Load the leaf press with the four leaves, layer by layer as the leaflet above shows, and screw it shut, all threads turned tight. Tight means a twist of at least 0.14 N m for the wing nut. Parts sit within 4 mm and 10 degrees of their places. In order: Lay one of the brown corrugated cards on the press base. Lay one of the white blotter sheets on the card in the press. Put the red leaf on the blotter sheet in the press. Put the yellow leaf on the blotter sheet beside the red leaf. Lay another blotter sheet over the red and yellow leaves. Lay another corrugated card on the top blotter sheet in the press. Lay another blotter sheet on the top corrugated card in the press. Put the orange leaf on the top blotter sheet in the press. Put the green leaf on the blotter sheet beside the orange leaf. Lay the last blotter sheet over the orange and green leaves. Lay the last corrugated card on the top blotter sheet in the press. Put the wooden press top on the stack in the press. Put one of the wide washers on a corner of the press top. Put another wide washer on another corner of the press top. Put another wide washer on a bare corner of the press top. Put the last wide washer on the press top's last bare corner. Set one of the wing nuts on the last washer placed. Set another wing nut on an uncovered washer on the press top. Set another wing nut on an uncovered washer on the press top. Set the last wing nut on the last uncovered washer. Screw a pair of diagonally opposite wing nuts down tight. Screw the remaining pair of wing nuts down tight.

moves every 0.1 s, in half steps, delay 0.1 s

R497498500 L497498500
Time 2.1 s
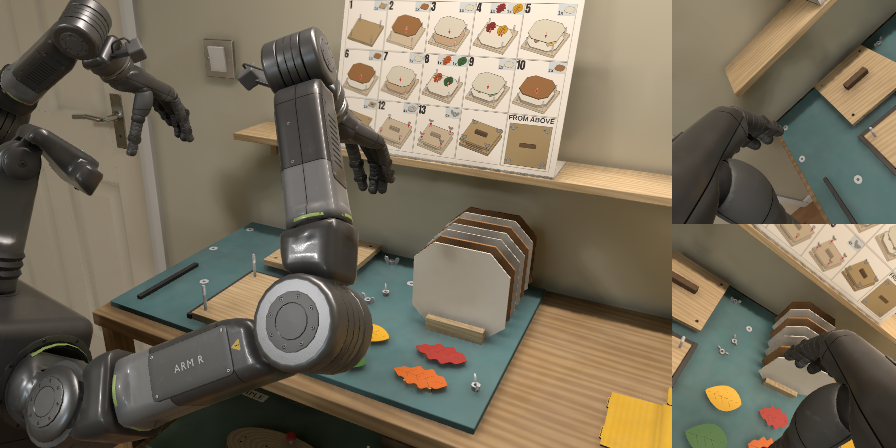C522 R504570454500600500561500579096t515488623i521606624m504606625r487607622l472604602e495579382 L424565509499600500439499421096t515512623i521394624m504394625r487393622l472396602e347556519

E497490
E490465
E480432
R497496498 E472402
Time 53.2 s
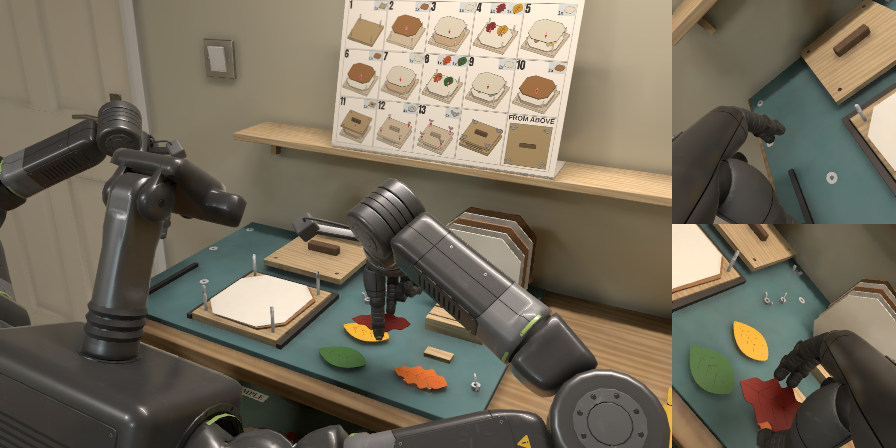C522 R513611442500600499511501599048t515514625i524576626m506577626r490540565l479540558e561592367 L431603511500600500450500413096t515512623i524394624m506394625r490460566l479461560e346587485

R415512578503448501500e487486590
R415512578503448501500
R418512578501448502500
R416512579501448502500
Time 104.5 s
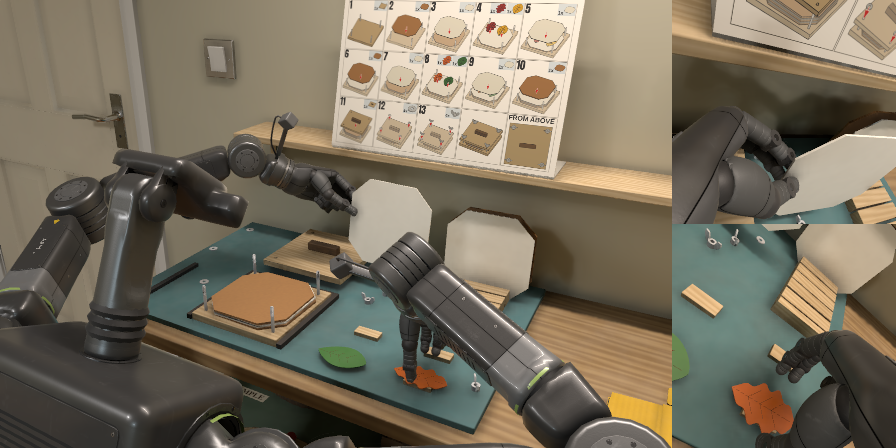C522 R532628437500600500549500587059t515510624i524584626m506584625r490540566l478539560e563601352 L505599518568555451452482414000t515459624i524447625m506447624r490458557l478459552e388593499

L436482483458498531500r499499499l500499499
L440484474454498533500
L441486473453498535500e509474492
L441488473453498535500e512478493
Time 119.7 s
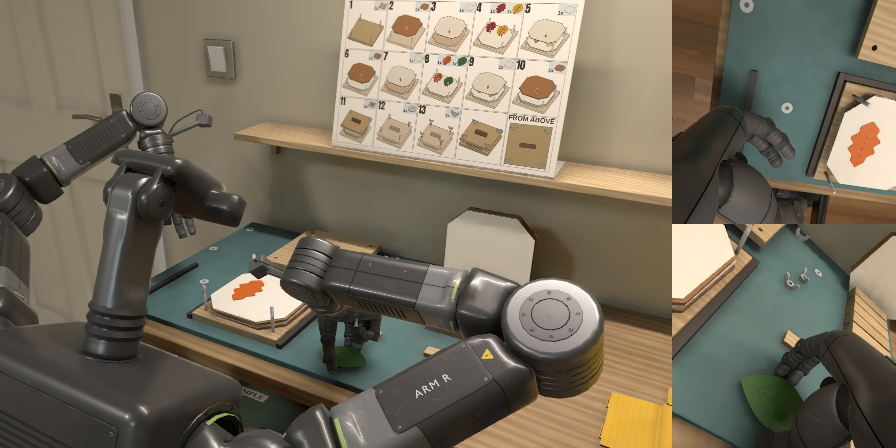C522 R503634450500600500549500587050t515514625i524580626m506579626r490540566l478539559e556583382 L431604511538546420511412454037t514479624i524427625m506427625r490459566l479461559e358589492

Rt500499500i500495500m500500499
Rt500500499i500499500m500499500
Rt500501500
Rt501503500r500500499l501500499
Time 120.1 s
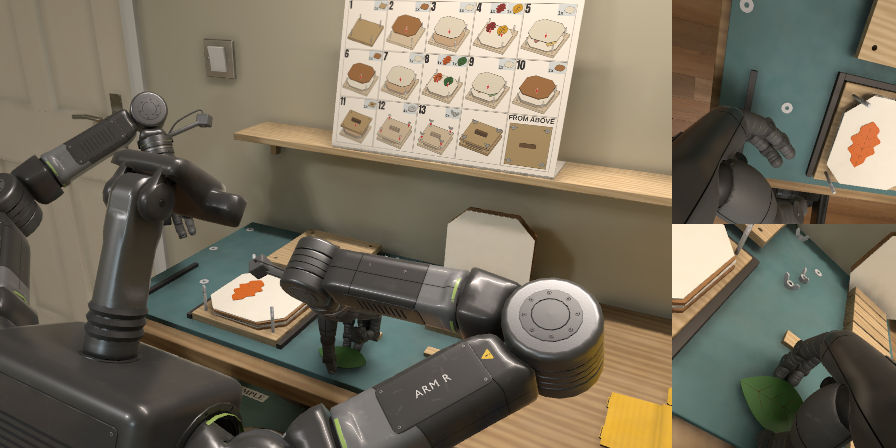C522 R503634450500600500549500587050t515513624i524578626m506579626r490540566l478539559e556583382 L431604511538546420511412454037t514479624i524427625m506427625r490459566l479461559e358589492

R499494498
R499488498t500502500
R497478502500492500500
R492470509500484500500
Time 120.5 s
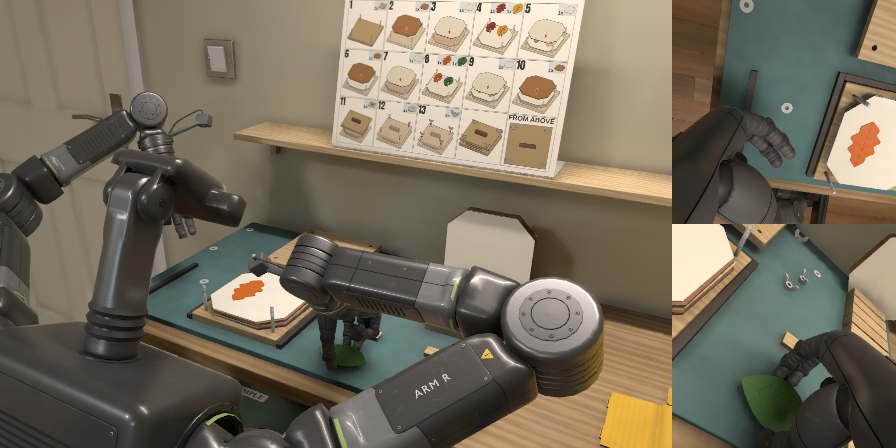C522 R503632450500600500547500588050t515514625i524578626m506579626r490540565l479539558e556582381 L431604511538546420511412454037t514479624i524427625m506427625r490459566l479461559e358589492

R483460519500468500500
R476454527500454500500
R475450533500446500500
R471450535500442500500
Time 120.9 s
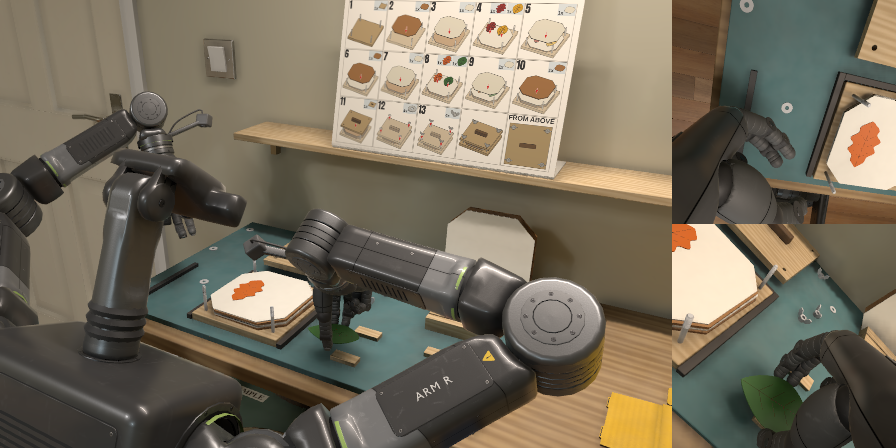C522 R499623456500600500520500598050t515514625i524578626m506579626r490540565l479539558e556583382 L431604511538546420511412454037t514479624i524427625m506427625r490459566l479461559e358589492

R468454537500442500500e495502524
R467460539500442500500
R466470542503442501500
R464484546501442502500
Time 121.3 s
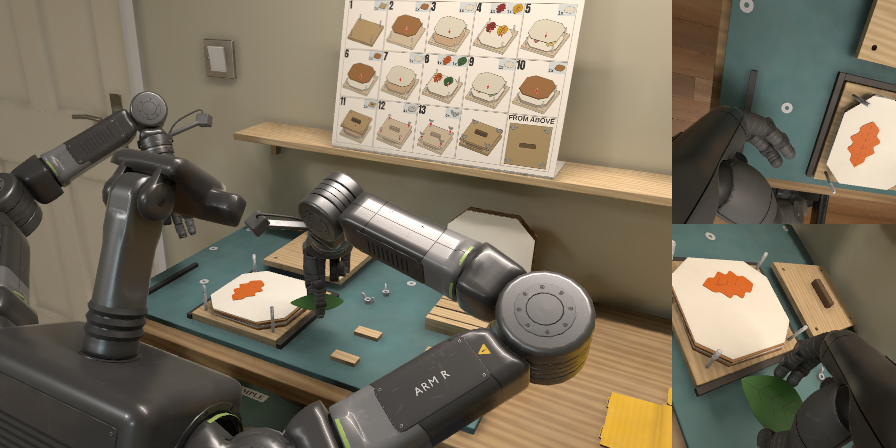C522 R492615464500600500478500597050t515514625i524578626m506579626r490540565l479539558e555584389 L431604511538546420511412454037t514479624i524427625m506427625r490459566l479461559e358589492

R462494547500442500500
R460500548500444500500
R459506550503442501500e475522569
R459510550503442501500e470526572
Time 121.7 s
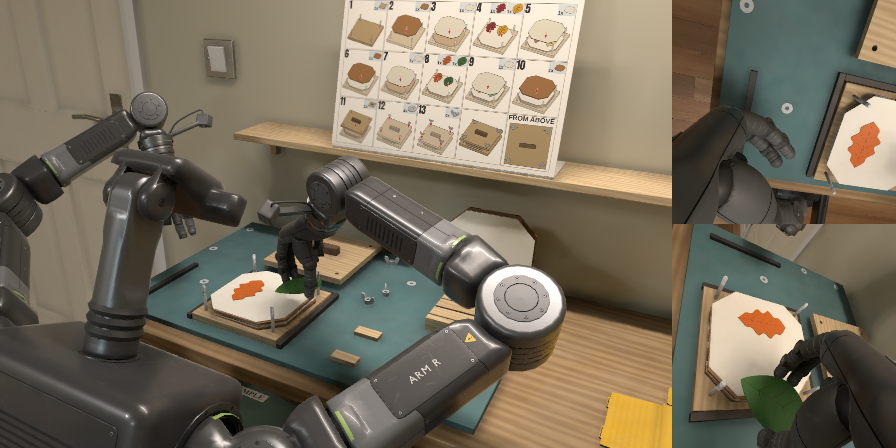C522 R483615475500600499440500580050t515514625i524578626m506579626r490540565l479539558e551589403 L431604511538546420511412454037t514479624i524427625m506427625r490459566l479461559e358589492

R462510547502446499500
R465510540500450500500
R474510531500460500500
R483506519501474502500
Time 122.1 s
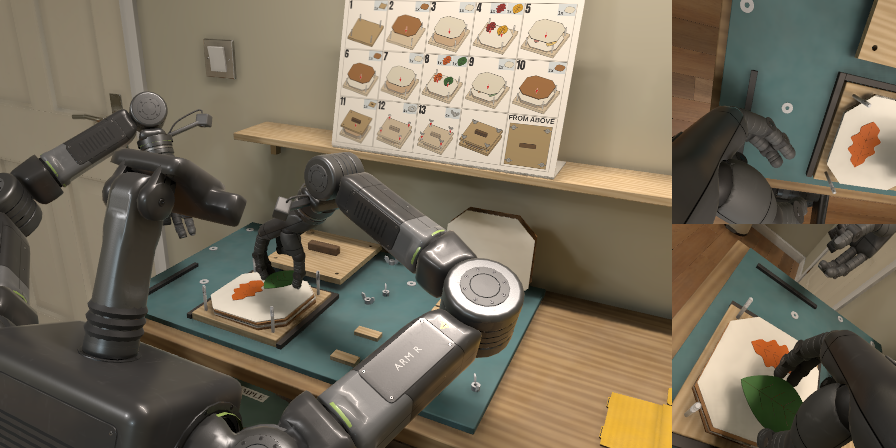C522 R476618484500600499416501554050t515514625i524578626m506579626r490540565l479539558e544594416 L430604511538546420511412454037t514479624i524427625m506427625r490459566l479461559e358589492

R492500507503488501500
hold
hold
hold
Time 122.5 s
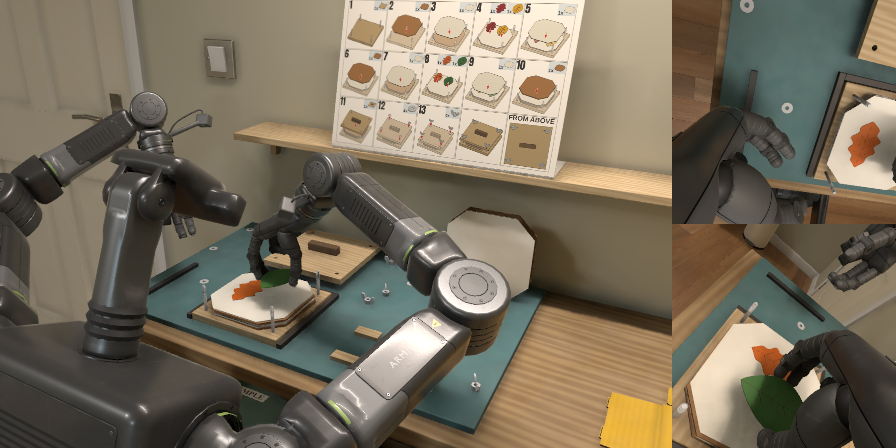C522 R475618486500600500413500549050t515514625i524578626m506579626r490540565l479539558e542595418 L431604511538546420511412454037t514479624i524427625m506427625r490459566l479461559e358589492

hold
hold
hold
R503498496
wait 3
R501504497
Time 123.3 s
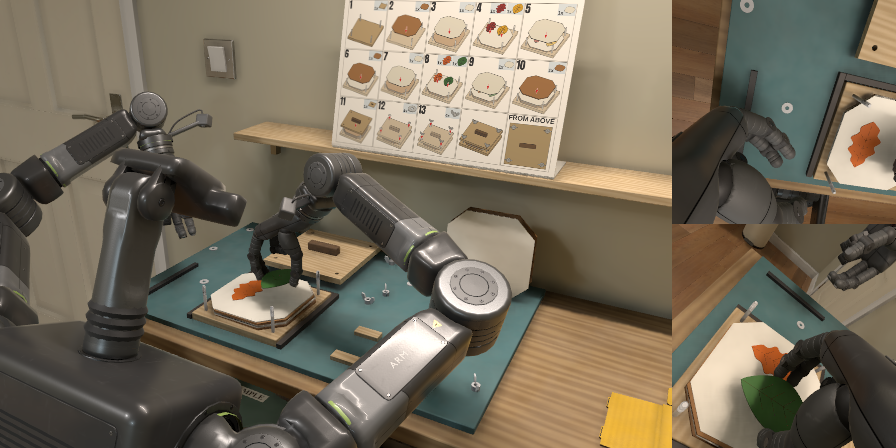C522 R475618486500600500413500549050t515514625i524578626m506579626r490540565l479539558e543595418 L431604511538546420511412454037t514479624i524427625m506427625r490459566l479461559e358589492

R501510497
R501520497500498500500
R501524497
R501524497
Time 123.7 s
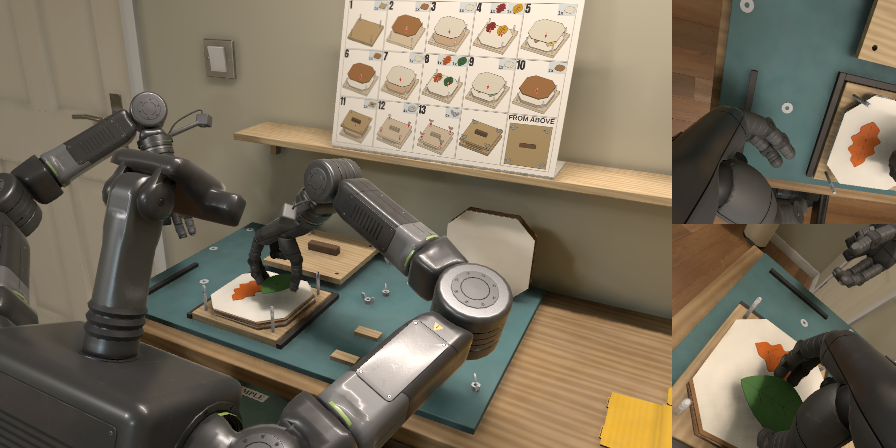C522 R475622486500600500413500549050t515514625i524578626m506579626r490540565l479539558e543598418 L431604511538546420511412454037t514479624i524427625m506427625r490459566l479461559e358589492

R501516497500500500500
R501512497e502502499
R501508497
hold
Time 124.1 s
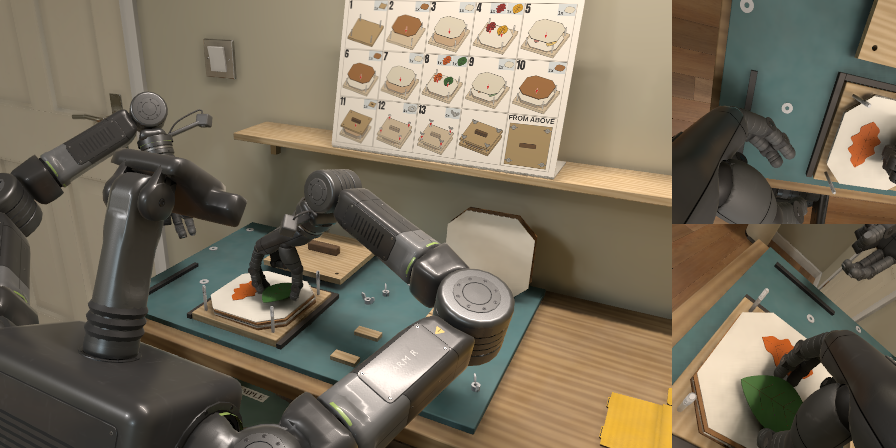C522 R475626486500600500413500549050t515514625i524578626m506579626r490540565l479539558e544598418 L431604511538546420511412454037t514479624i524427625m506427625r490459566l479461559e358589492

hold
hold
L507504492503498505500
L514510485505498509500
L527522475507496517500
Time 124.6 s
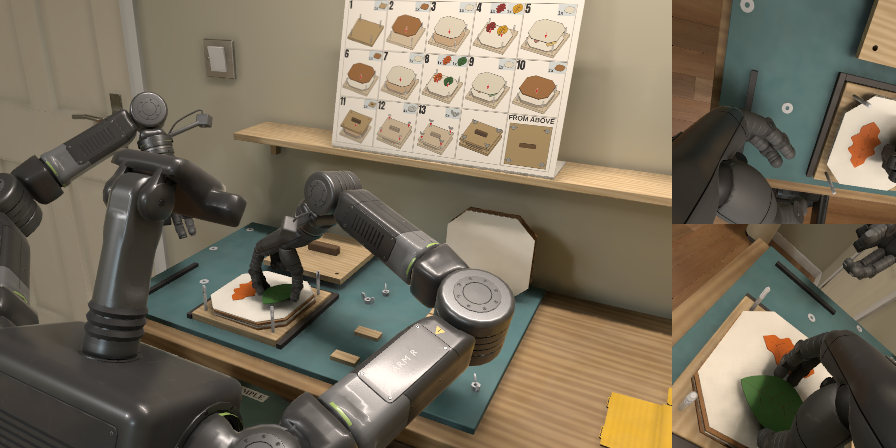C522 R475626486500600500413500549050t515514625i524578626m506579626r490540565l479539558e544598418 L431605511537548420513412454037t514479624i524427625m506427625r490459566l479461559e358589492

L537532468511492524500
L545538461513492527500
L546540460513492527500e539478503
L543540462512492525500
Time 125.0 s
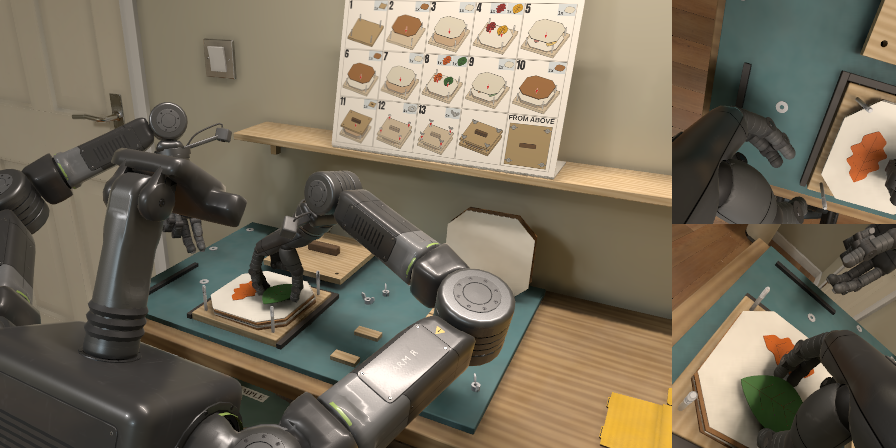C522 R475626486500600500413500549050t515514625i524578626m506579626r490540565l479539558e544598418 L439612504532559426529420448037t514479624i524427625m506427625r490459566l479461559e364586493

L535534469509494520500
L525530479505496513500
L517526486
L513520490
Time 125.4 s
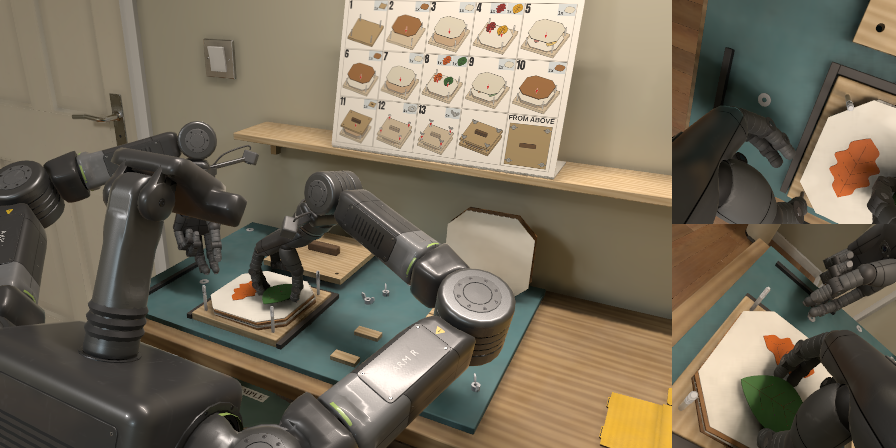C522 R475626486500600500413500549050t515514625i524578626m506579626r490540565l479539558e544598418 L445620499527567431542427445037t514479624i524427625m506427625r490459566l479461559e369585494

L510516490
L507512492
L504508495
hold
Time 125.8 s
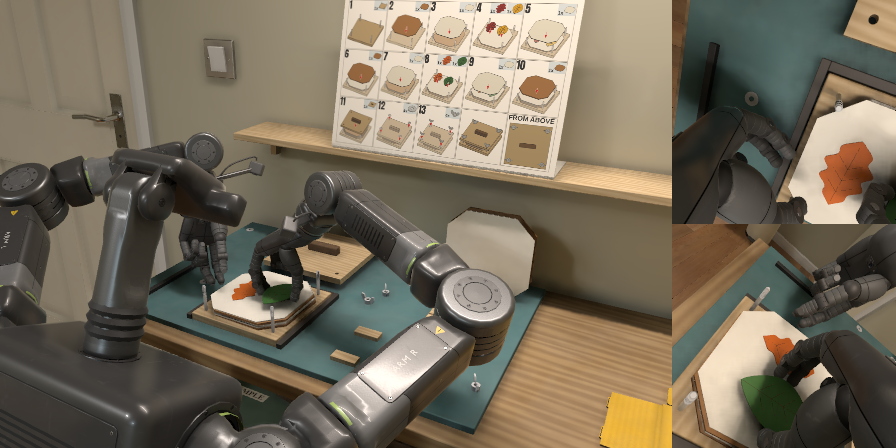C522 R475626486500600500413500549050t515514625i524578626m506579626r490540565l479539558e544598418 L447624498527567431541427445037t514479624i524427625m506427625r490459566l479461559e370586495

hold
L501498497
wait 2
L503496496
L506496494
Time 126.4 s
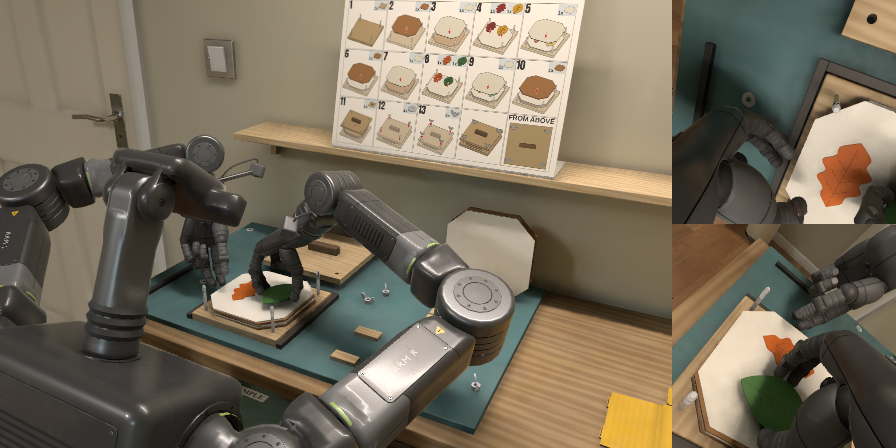C522 R475626486500600500413500549050t515514625i524578626m506579626r490540565l479539558e544598418 L448624498527567431541427445037t514479624i524427625m506427625r490459566l479461559e370586495

L508498493
L506498494
hold
hold
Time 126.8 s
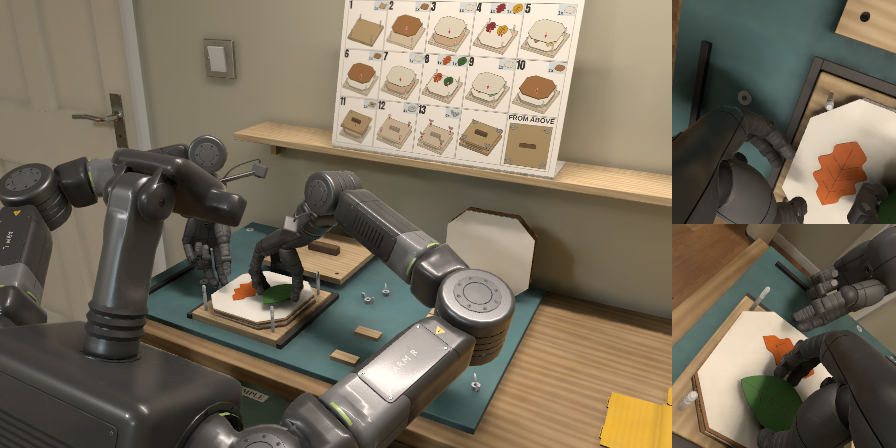C522 R475626486500600500413500549050t515514625i524578626m506579626r490540565l479539558e544598418 L449624497527567431541427445037t514479624i524427625m506427625r490459566l479461559e371586495

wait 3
Rt500501500 L497496499
Rt500501500m500499500 L496492500
Rt500499500i500501500m500501500 L492478502
Rt500498500i500502500m500502500 L490462503
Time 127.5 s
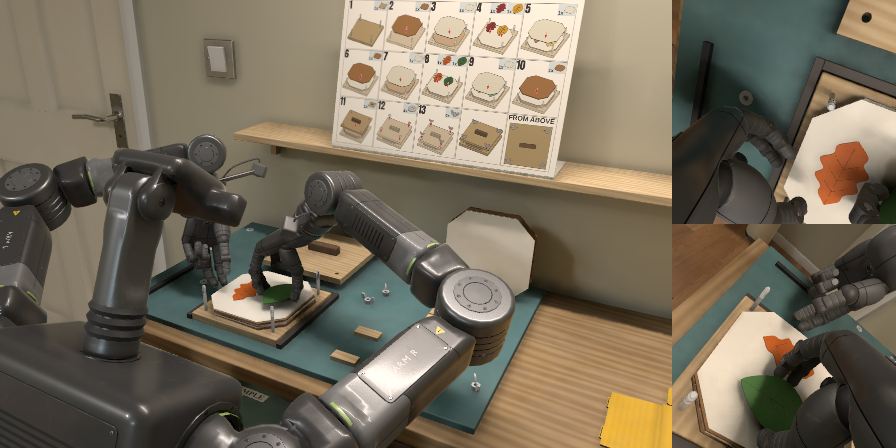C522 R475626486500600500413500549050t515514625i524578626m506579626r490540565l479539558e544598418 L448623498527567431541427445037t514479624i524427625m506427625r490459566l479461559e371585494

Rt500497500i500503500m500503500 L497442502501502497500
Rt500496500i500506500m500505500 L506428503503504494500
R501494497t500496500i500506500m500505500r500500501l500500501 L531432506508508482500e521476493
R503490496500502500500 L555448508513512470500e522480494
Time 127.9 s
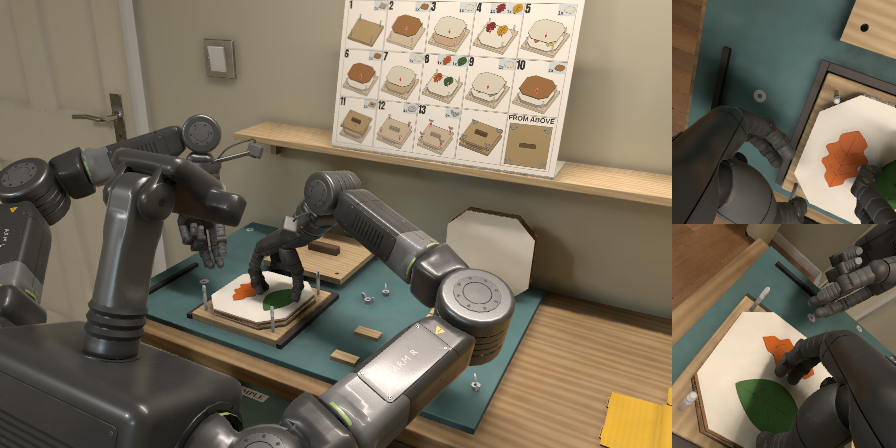C522 R475626486500600500413500549058t515510625i524583626m506583626r490540565l479539558e544598418 L448611499528567431538426444037t514479624i524427625m506427625r490459566l479461559e373581493

R511484487500508500500 L577466510518516458500e520498503
R524480473500518500500 L590476513521518452500
R541478451500534500500 L595484513522518449500
R557476434500548500500 L596484512522518446500
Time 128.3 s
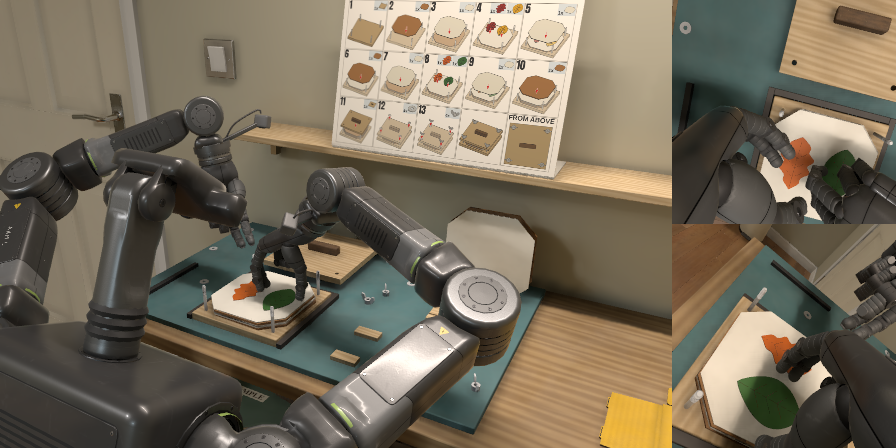C522 R479623482500600500417500556062t515508625i524586626m506586626r490540566l479539559e549596411 L465605502540565436508428432037t515479624i524427625m506427625r490459566l479461559e376582494

R567476423500556500500e551478398 L596484512522518446500
R571476419500558500500e544476390 L597484514522518446500
R571478419500560500500e533478392 L596488515522518449500
R572480420498560501500 L597494517522516453500
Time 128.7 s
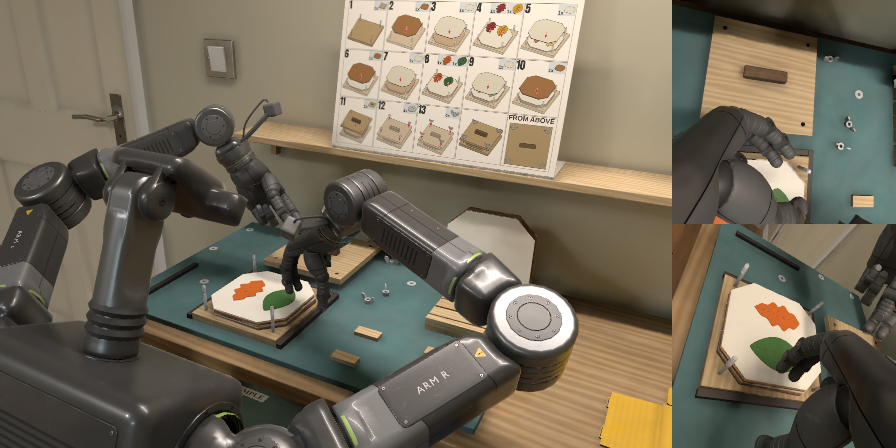C522 R493618466500600500446500584062t515508625i524586626m506586626r490540566l479539559e558591388 L486602505554557439473443423037t515479624i524427625m506427625r490459566l479461559e381589497

R572476420500560500500 L599500517523512459500
R569478420499558498500 L601514517524508468500
R569478420499560498500 L604522517526504476500e573522503
R569476420497560499500 L605528519526500481500e579516497
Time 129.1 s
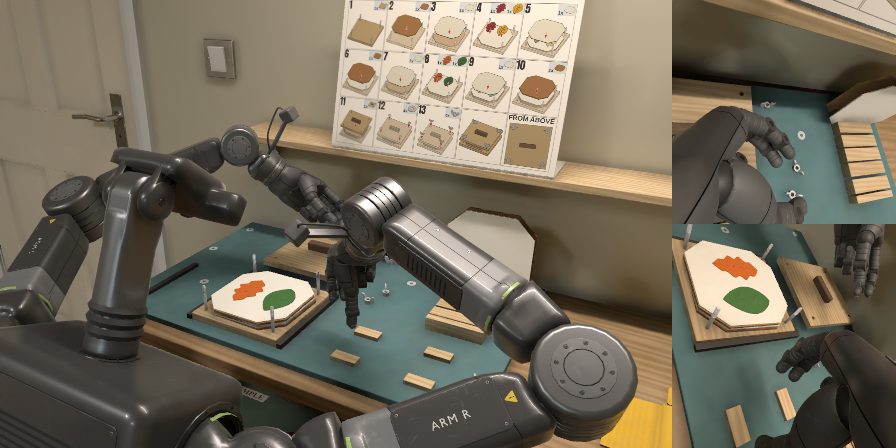C522 R508614450500600501487499599062t515508625i524586626m506586626r490540566l479539559e561591367 L507603510563552442454466418037t515479624i524427625m506427625r490459566l479461559e393594499

R567478423498556501500e499506425 L602530518525498484500e581518493
R560480432498550501500e499512441 L600532519525498484500e585524489
R544482448499538498500e502518467 L597528517526500485500
R527488466499526498500 L589530516523498487500
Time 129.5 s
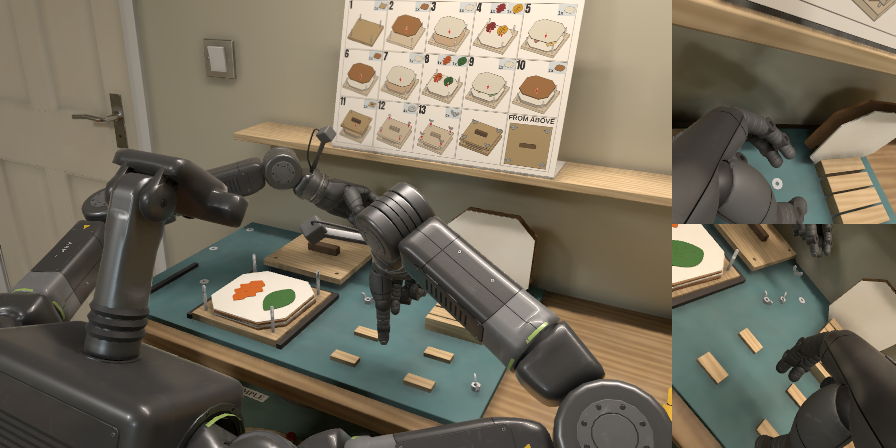C522 R522610435499600501526499597062t515508625i524586626m506586626r490540566l479539559e561594354 L529609514569554452450487414037t515479624i524427625m506427625r490459566l479461559e410598496

R513494486497512499500 L568524515516498488500
L542512509511498491500
R495496498499500498500 L518504504507498496500
hold
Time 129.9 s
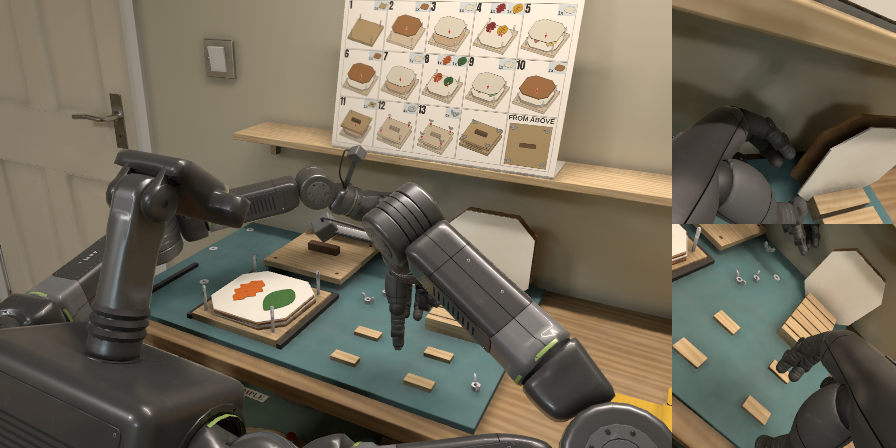C522 R525610432500600500534500594062t515508625i524586626m506586626r490540566l479539559e561595353 L542613517572555458450499413037t515479624i524427625m506427625r490459566l479461559e420602494

hold
hold
hold
hold
R496498500 L495498498
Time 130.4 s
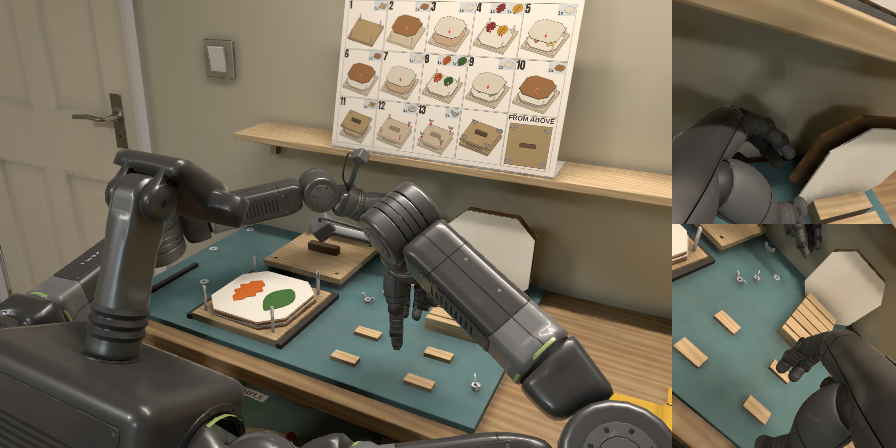C522 R525610432500600500534500594062t515508625i524586626m506586626r490540566l479539559e561595353 L543613517573555459451500413037t515479624i524427625m506427625r490459566l479461559e420602493

R494498501 L493496499
hold
hold
R497496499
